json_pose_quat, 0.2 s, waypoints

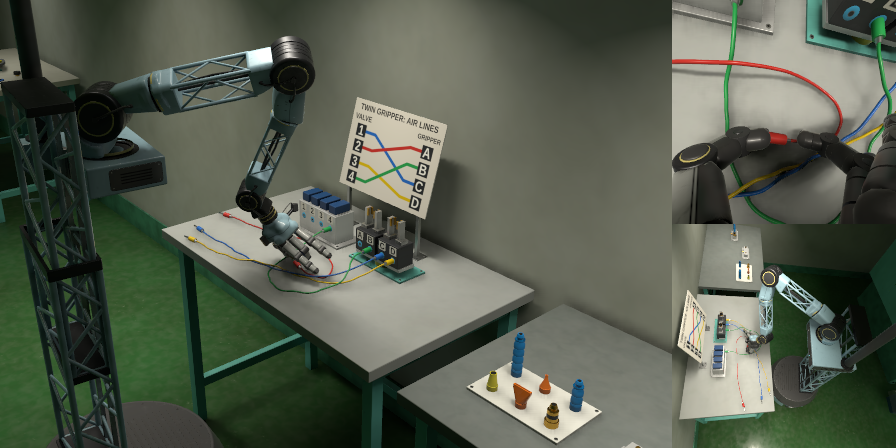R 594 -67 32, 51 -12 -85, 12 -97 20, 32, tips 0 -29 158, 30 125 157, 0 26 160, -30 119 162. Base. Camera -448 -1943 1116, 48 77 -41, 85 -53 0
{"arm": {"position": [0.594, -0.067, 0.032], "rotation": [0.084, 0.959, 0.084, 0.256], "gripper": 0.032, "thumb": [0.000, -0.029, 0.158], "index": [0.030, 0.125, 0.157], "middle": [0.000, 0.026, 0.160], "ring": [-0.030, 0.119, 0.162]}, "base": [0.000, 0.000, 0.000]}

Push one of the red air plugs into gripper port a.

{"arm": {"position": [0.594, -0.067, 0.033], "rotation": [0.081, 0.957, 0.091, 0.263], "index": [0.030, 0.124, 0.157], "ring": [-0.030, 0.124, 0.156]}}
